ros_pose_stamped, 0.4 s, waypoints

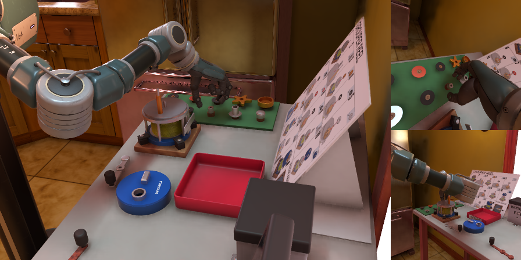R 571 15 55, 1 0 -100, 89 45 1, 44, tips 15 17 124, 24 76 125, 6 76 125, -10 40 66, -22 40 59. Base. Camera 640 -951 554, -10 85 -52, 99 8 -6
pose: {position: {x: 0.5706, y: 0.0150, z: 0.0550}, orientation: {x: 0.524, y: 0.852, z: 0.004, w: 0.004}}
gripper: {position: 0.0444}
thumb: {thumb_x: 0.0151, thumb_y: 0.0167, thumb_z: 0.1244}
index: {index_x: 0.0238, index_y: 0.0761, index_z: 0.1251}
middle: {middle_x: 0.0061, middle_y: 0.0761, middle_z: 0.1249}
ring: {ring_x: -0.0101, ring_y: 0.0405, ring_z: 0.0663}
little: {little_x: -0.0218, little_y: 0.0395, little_z: 0.0593}
base: {forward: 0.0000, left: 0.0000, turn_left: 0.000}

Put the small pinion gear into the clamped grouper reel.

pose: {position: {x: 0.5697, y: 0.0163, z: 0.0370}, orientation: {x: 0.524, y: 0.852, z: 0.004, w: 0.004}}
gripper: {position: 0.0119}
thumb: {thumb_x: 0.0151, thumb_y: 0.0342, thumb_z: 0.1244}
index: {index_x: 0.0239, index_y: 0.0583, index_z: 0.1252}
middle: {middle_x: 0.0061, middle_y: 0.0580, middle_z: 0.1250}
ring: {ring_x: -0.0102, ring_y: 0.0406, ring_z: 0.0665}
little: {little_x: -0.0215, little_y: 0.0395, little_z: 0.0592}
base: {forward: -0.0001, left: 0.0000, turn_left: 0.000}
